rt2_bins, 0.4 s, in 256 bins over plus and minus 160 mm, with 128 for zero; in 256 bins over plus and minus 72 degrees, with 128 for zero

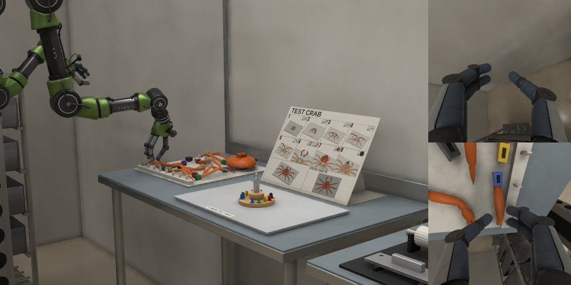R 464 -327 942, -24 16 -96, -97 -8 23, 24, tips 0 -21 146, 12 20 147, -12 20 147. L 528 217 1223, 86 8 -50, -32 -67 -67, 29, tips 0 24 145, 12 -23 146, -12 -23 146. Base. Camera -1068 -2168 1436, 70 69 -18, 70 -72 -2

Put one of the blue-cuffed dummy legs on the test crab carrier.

0 126 129 119 128 128 128 206 128 128 128 128 128 128 128 128 128 128 128 128 128 128 128 195 128 128 128 128 128 128 128 128 128 128 128 128
